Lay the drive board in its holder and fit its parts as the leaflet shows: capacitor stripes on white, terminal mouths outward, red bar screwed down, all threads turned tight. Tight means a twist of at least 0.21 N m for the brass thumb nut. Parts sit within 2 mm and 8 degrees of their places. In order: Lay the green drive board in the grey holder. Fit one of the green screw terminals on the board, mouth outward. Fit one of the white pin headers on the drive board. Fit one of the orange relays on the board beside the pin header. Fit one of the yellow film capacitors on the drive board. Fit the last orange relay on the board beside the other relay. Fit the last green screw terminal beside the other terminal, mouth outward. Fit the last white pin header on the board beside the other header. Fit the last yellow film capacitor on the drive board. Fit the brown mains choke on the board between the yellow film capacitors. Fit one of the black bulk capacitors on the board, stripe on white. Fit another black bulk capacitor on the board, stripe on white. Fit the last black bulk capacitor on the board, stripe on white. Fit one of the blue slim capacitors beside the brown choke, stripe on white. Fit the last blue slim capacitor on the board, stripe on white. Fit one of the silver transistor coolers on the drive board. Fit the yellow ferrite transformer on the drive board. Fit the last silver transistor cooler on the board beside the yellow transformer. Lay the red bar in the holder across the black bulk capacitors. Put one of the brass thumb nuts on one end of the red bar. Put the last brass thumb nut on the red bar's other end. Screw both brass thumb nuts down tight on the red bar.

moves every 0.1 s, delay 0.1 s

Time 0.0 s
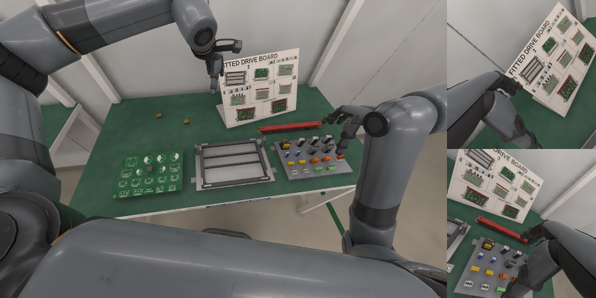C557 R585589318500600500514500599096t517487622i529606624m506607625r482607621e589613243 L495577367500600500486500401096t517513622i529394623m506393625r482393621e409532306 E508556

hold
E490500
E465500
E434500
E410500
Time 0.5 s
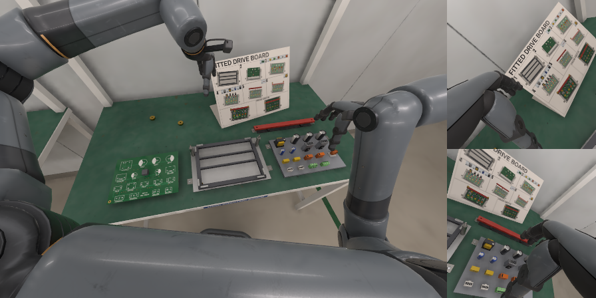C557 R573589327500600500502500600096t517487622i529606624m506607625r482607621e587613254 L477577365500600500498500400096t517513622i529394623m506393625r482393621e400532294 E500556

E405500
E422500
E453500
hold
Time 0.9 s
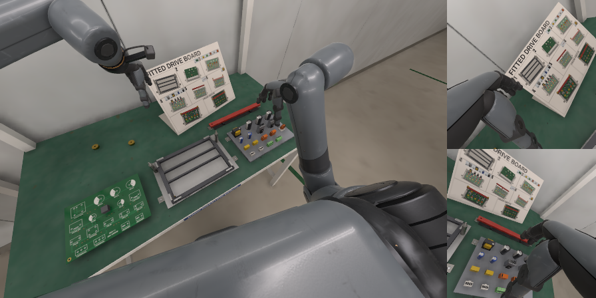C557 R534589347500600500467500594096t517487622i529606624m506607625r482607621e572613282 L431577349500600500533500405096t517513622i529394623m506393625r482393621e384532255 E480556

hold
hold
hold
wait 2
B499500502
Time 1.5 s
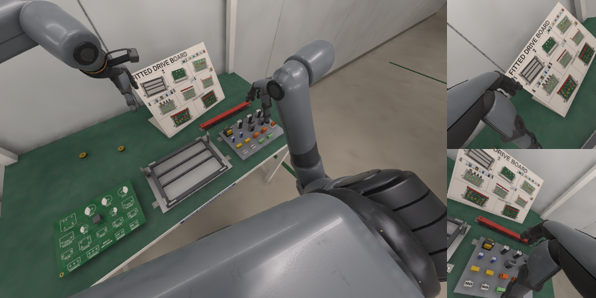C557 R531589347500600500465500594096t517487622i529606624m506607625r482607621e571613284 L428577347500600500535500406096t517513622i529394623m506393625r482393621e383532252 E479556

B494500512
B486500530
L499498497 B478499548
R498497496 L498498495 B473498560
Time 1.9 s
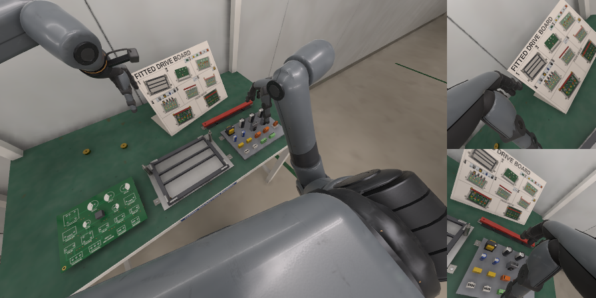C557 R531590347500600499465501594096t517487622i529606624m506607625r482607621e570613283 L428577347500600499535499406096t517513622i529394623m506393625r482393621e383532247 E479556

L498498495 B470498564
B470498562
L502500501 B473499555
B478499544
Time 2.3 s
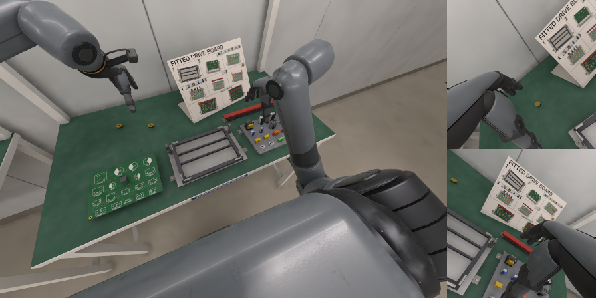C556 R531589348500600500465500594096t517487622i529606624m506607625r482607621e571613285 L428577347500600500535500406096t517513622i529394623m506393625r482393621e383532249 E479556

B485499528
L501501502 B494500512
R501502502 L501501503
hold
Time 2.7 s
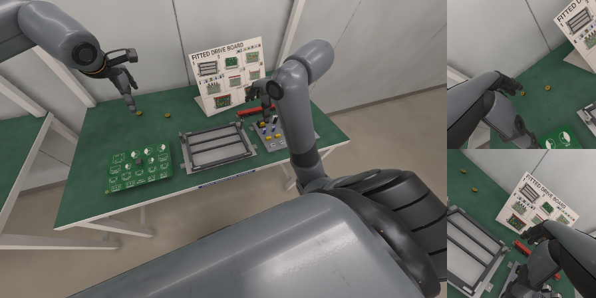C556 R531589348501600500465500594096t517487622i529606624m506607625r482607621e571613285 L428576347500600500535500406096t517513622i529394623m506393625r482393621e383532253 E479556

L501501502
hold
hold
hold
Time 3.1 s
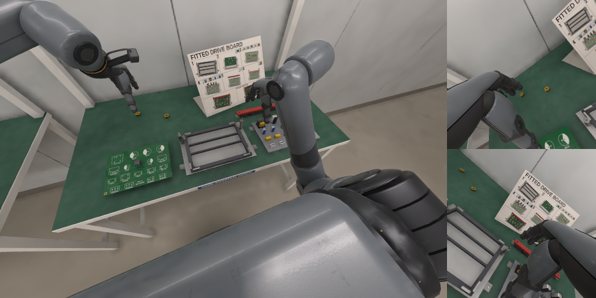C557 R531589347500600500465500594096t517487622i529606624m506607625r482607621e571613284 L428577347500600500535500406096t517513622i529394623m506393625r482393621e383532252 E479556

hold
hold
hold
hold
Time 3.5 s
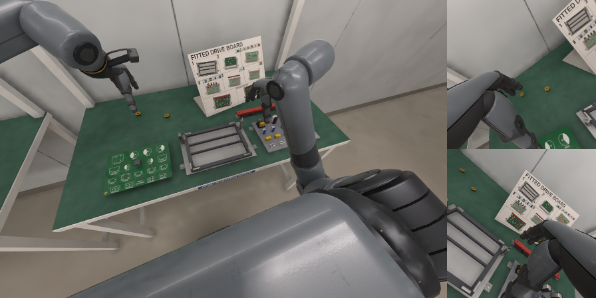C557 R531589347500600500465501594096t517487622i529606624m506607625r482607621e571613284 L428577347500600499535500406096t517513622i529394623m506393625r482393621e383532252 E479556

Lr500502500
Lr502520501
Lr504551488
Lr505561459
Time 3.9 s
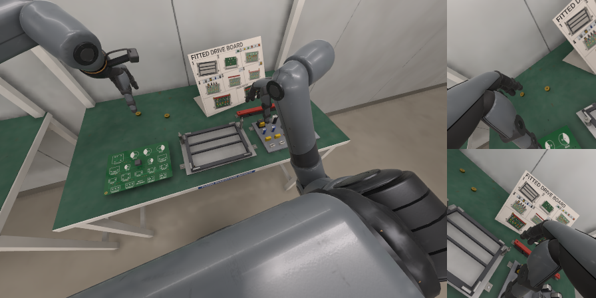C557 R531589347500600500465500594096t517487622i529606624m506607625r482607621e571613284 L428577347500600500535500406096t517513622i529394623m506393625r483407622e383532252 E479556

Lr503542450
hold
hold
Lr500500494
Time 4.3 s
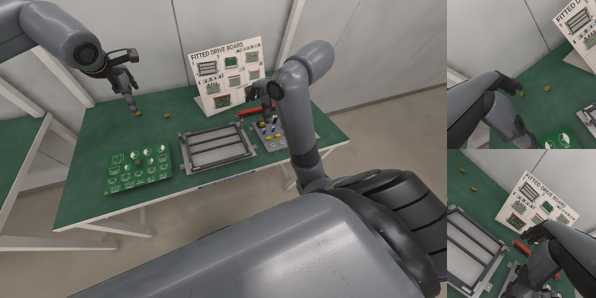C557 R531589347500600500465500594096t517487622i529606624m506607625r482607621e571613284 L428577347500600500535500406096t517513622i529394623m506393625r487460572e383532252 E479556

L500501499t500497501i500502501m500503500r500499495
L497509495t500492502i499508501m500508500
L492518490500501500500t500488502i499511501m500512500
L487528484t500490501i499512500m500512500
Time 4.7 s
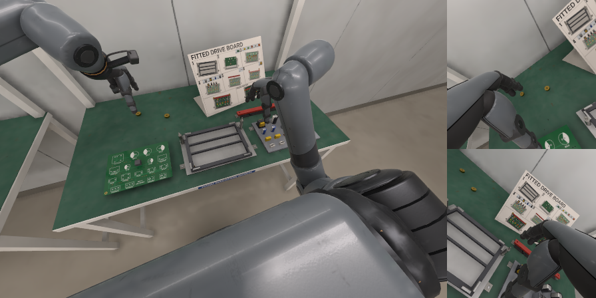C557 R531589347500600500465501594096t517487622i529606624m506607625r482607621e571613284 L427580346500600500535500406091t517508623i528400625m506399625r487460567e381533250 E479556

L484536479500501500500t500489500i499511500m500512500
L483540477500501500500t500491499i499512500m500512500
L482541477500502500500t500490500i499512500m500512500
L483541477t500489500i499511500m500512500
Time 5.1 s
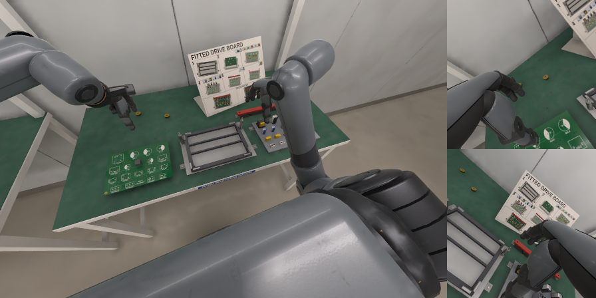C557 R531589347500600500465501594096t517487622i529606624m506607625r482607621e571613284 L421596337500600500533500406062t517494624i527416625m506415625r487460566e377538239 E479556

L483541477500501500500t500489500i499506500m500511500
L483541477500501500500t500490500i500505500m500505500
L484541478500502500500t500499500
L488542483t500490498i499509499m500507498r500500498
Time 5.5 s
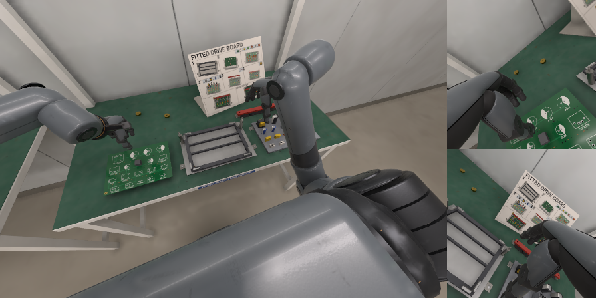C557 R531589347500600500465501594096t517487622i529606624m506607625r482607621e571613284 L413614326500600500531500405040t517482624i526425625m506426625r487460566e374542229 E479556

L492540489t500498500i500502500m500501500r500500501
L496532494t500491498i500504499m500504499r500500499
L498522498t500502501i500497500m500497501r500500501
L499512500
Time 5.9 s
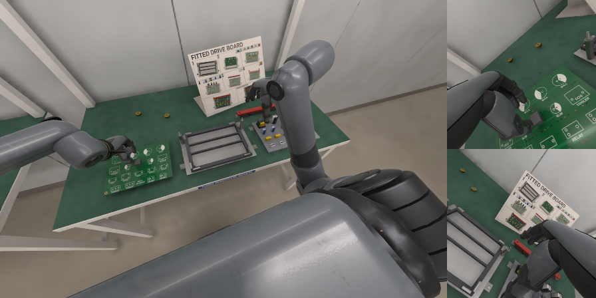C557 R531589347500600500465501594096t517487622i529606624m506607625r482607621e571613284 L410630322500600500530500405029t517476623i526430624m506429624r487460566e374547228 E479556

Lm500498501
hold
hold
hold
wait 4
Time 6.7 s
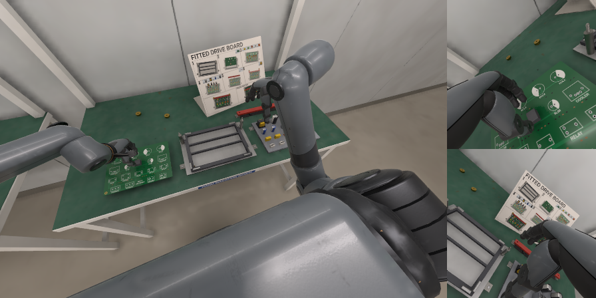C557 R531589347500600500465500594096t517487622i529606624m506607625r482607621e571613284 L410631322500600500530500405035t517479624i526427624m506427625r487460567e374547229 E479556

L502506498500501500500
L504513498
L503516499500501500500
L501514500
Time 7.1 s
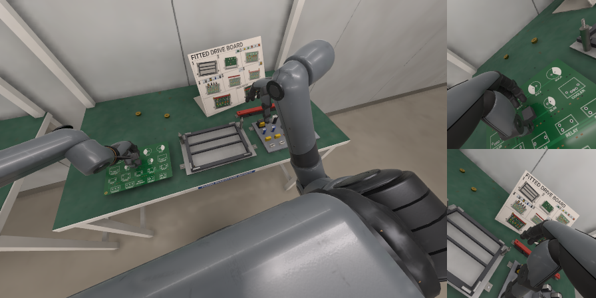C557 R531589347500600500465500594096t517487622i529606624m506607625r482607621e571613284 L411636322500600500529500404035t517479624i526427624m506427625r487460567e374549230 E479556

L501508499
hold
hold
Lt500495500i500502501m500503500
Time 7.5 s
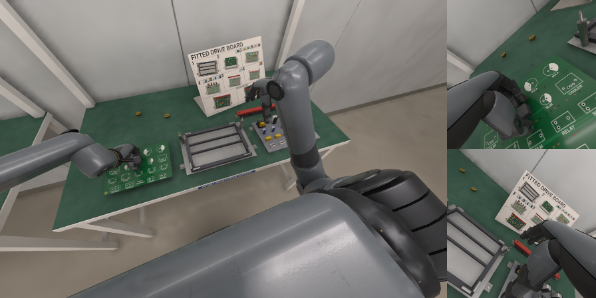C557 R531589347500600500465500594096t517487622i529606624m506607625r482607621e571613284 L411638321500600500529500404035t517479624i526427624m506427625r487460567e374550230 E479556

L500500501t500490500i499507501m500509500
Lt500488500i499512500m500512500
Lt500495500i499507500m500506500
Li500504499
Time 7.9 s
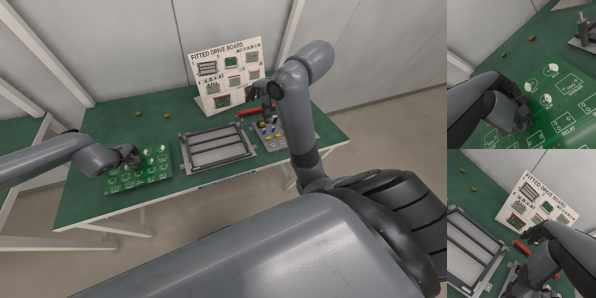C557 R531589347500600500465501594096t517487622i529606624m506607625r482607621e571613284 L411638322500600500529500404019t517471624i525435625m506435625r487460567e374551230 E479556

Lt501490496i500505498m500505497r500500499
Lt502480493i499509497m500509496r500500497
Lt503474490i499512496m500512494
Li499512496r500500497
Lt503475491i499513496m500512495r500500497
Lr500500497
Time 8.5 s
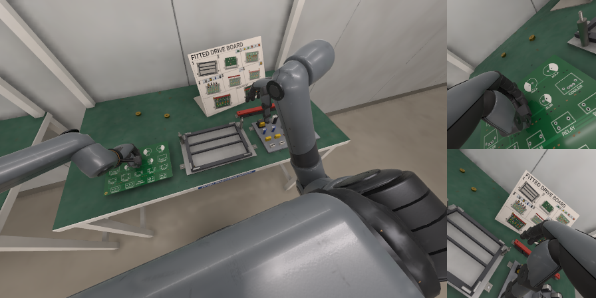C557 R531589347500600500465501594096t517487622i529606624m506607625r482607621e571613284 L411638321500600500529500404016t517469623i525436625m506436624r487459563e374551230 E479556

Lr500500497
hold
Lr500499497
hold
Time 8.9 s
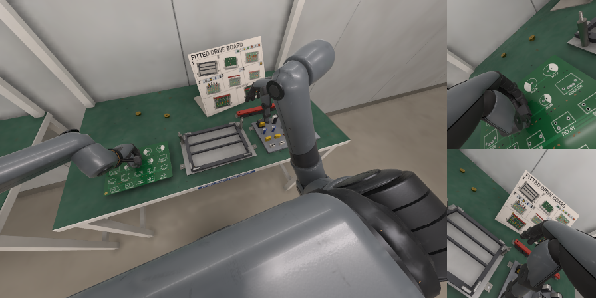C557 R531589347500600500465501594096t517487622i529606624m506607625r482607621e571613284 L411638321500600500529500404016t517469623i525436625m506436624r487459559e374551230 E479556

hold
L500498500r500499499
hold
hold
hold
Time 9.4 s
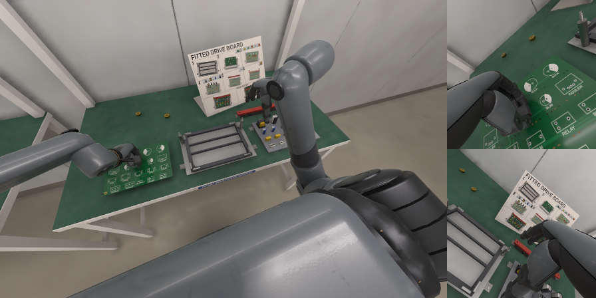C557 R531589347500600500465501594096t517487622i529606624m506607625r482607621e571613284 L411638322500600500529500404016t517469623i525436625m506436624r487458557e374550230 E479556

L501488500
L501476500
L502468500e500481495
Re500500500 L504465500
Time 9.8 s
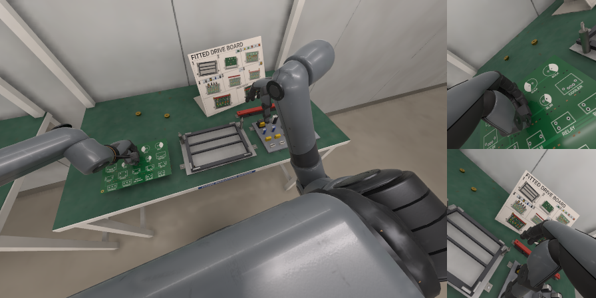C557 R531588347500600500465501594096t517487622i529606623m506607625r482607621e571613285 L411629322500600500529500404016t517469623i525436625m506436624r487458557e374545229 E479556

L514466504e501488503
L525471509
L537484512
L544492517
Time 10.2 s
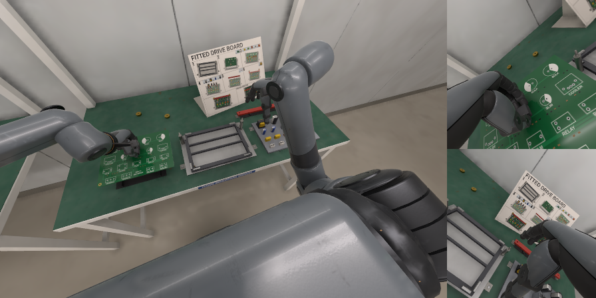C557 R531590347500600500465500594096t517487622i529606623m506607625r482607621e571613284 L421618325500600500529500404016t517469623i525436625m506436624r487458557e375544235 E479556

L547498517500500500500
L547499517
L547498516
L548498516
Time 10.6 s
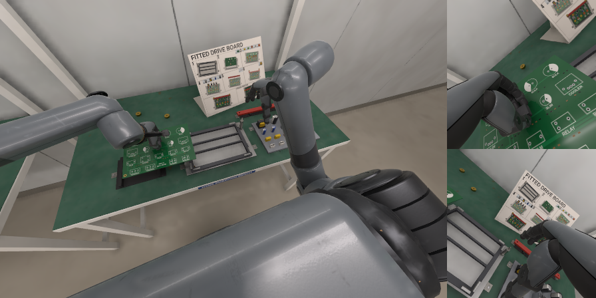C557 R531590347500600500465501594096t517487622i529606623m506607625r482607621e571613284 L442618332500600500529500404016t517469623i525436625m506436624r487458557e382549252 E479556

L548499516
L547500516
L547499516
L548499516501499500500
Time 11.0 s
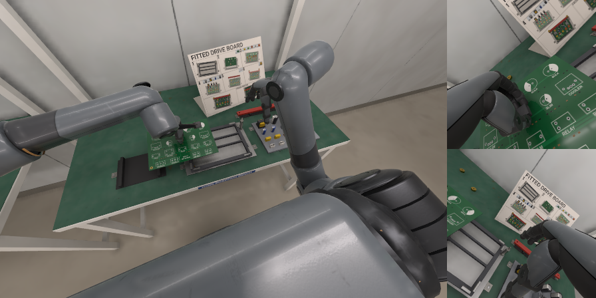C557 R531590347500600500465501594096t517487622i529606623m506607625r482607621e571613283 L463618339500600500529500404016t517469623i525436625m506436624r487458557e395553269 E479556

L548498516
L547499515
L544503515
L539507513
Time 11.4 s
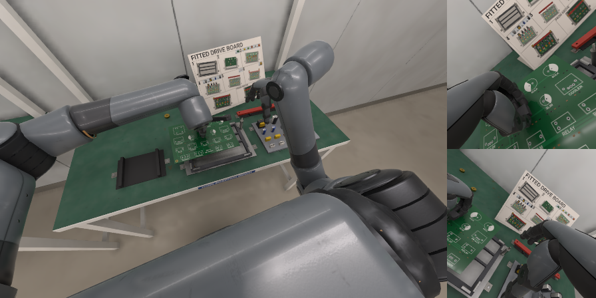C557 R531590347500600500465501594096t517487622i529606623m506607625r482607621e571613284 L484619347499600500530500405016t517469623i525436625m506436624r487458557e412556282 E479556

L528514509
L516520505
L506524502
L501525501
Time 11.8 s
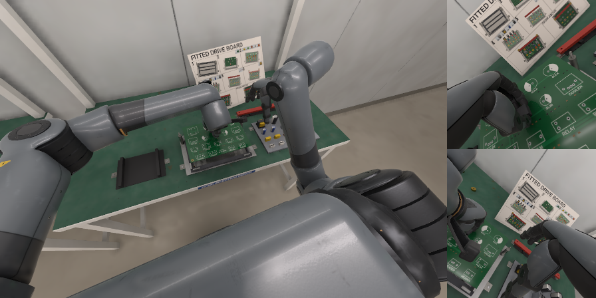C557 R531590347500600500465501594096t517487622i529606623m506607625r482607621e571613284 L492627349499600500530501405016t517469623i525436625m506436624r487458557e421560285 E479556

L500522500
L500518499e502513498
L500510499e500509498
hold
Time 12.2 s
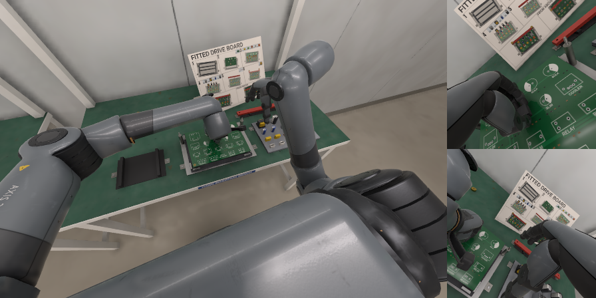C557 R531589347500600500465501594096t517487622i529606623m506607625r482607621e571613284 L493635349500600501529501404016t517469623i525436625m506436624r487458557e422564285 E479556

hold
L500499500
hold
L499501501499501499500
L499503501499502499500
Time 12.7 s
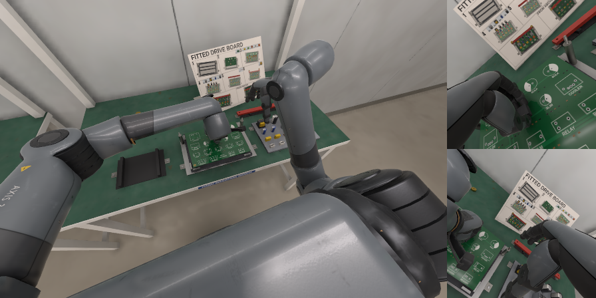C557 R531589347500600500465501594096t517487622i529606623m506607625r482607621e571613284 L493635350500600501529501404016t517469623i525436625m506436624r487458557e422564285 E479556

L499503501
L500502500
L500502500
L500503500
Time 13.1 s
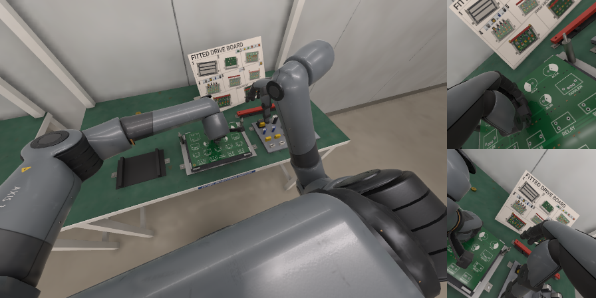C557 R531589347500600500465501594096t517487622i529606623m506607625r482607621e571613284 L492637350501600500528500404016t517469623i525436625m506436624r487458557e422565284 E479556

L500504499
L500504499
L500504500
hold
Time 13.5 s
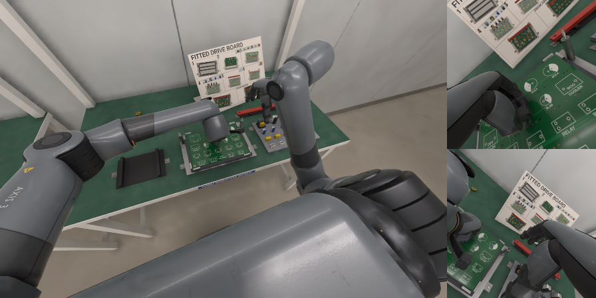C557 R531589347500600500465500594096t517487622i529606623m506607625r482607621e571613284 L492639350501600500528500404016t517469623i525436625m506436624r487458557e423566284 E479556

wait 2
Rm500493500r500499500
Rm500467495r502480501
Rm500445474r504449488
Ri500499500m500450458r505438458
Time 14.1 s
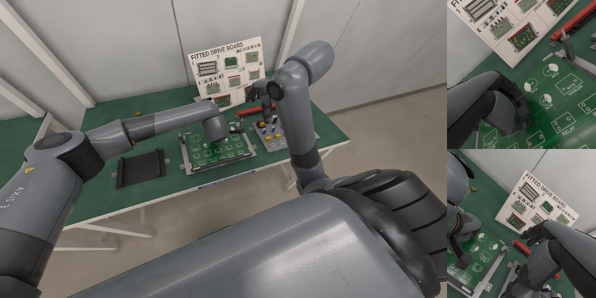C557 R531589347500600500465500594091t517487622i529606623m506584622r483593622e571613284 L492639350501600500528500404016t517469623i525436625m506436624r487458557e423566284 E479556

Rm500473462r503459448
Rr500486462
Rm500497493
Rm500499494r500500495
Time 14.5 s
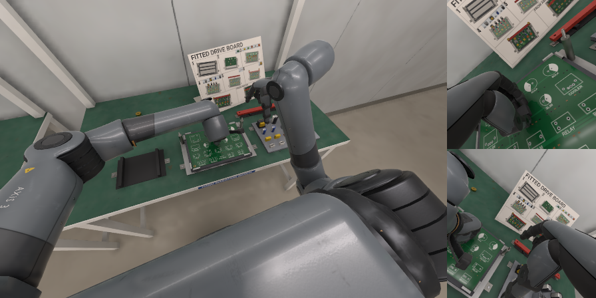C557 R531589347500600500465500594071t517487622i529605624m506544580r487540570e571613284 L492639350501600500528500404016t517469623i525436625m506436624r487458557e423566284 E479556

R501500500500501500500t500503501i499492502 Lt502481494i499510497m500509497
R507504501500506499500t500508502i499487502 Lt501493498i500503499m500503499
R515508502500513499500t500512502i499485501 Lt500501500i500499500m500499500
R526513504499522498500t500510501i499489500 Lt500501500i500499500m500499500
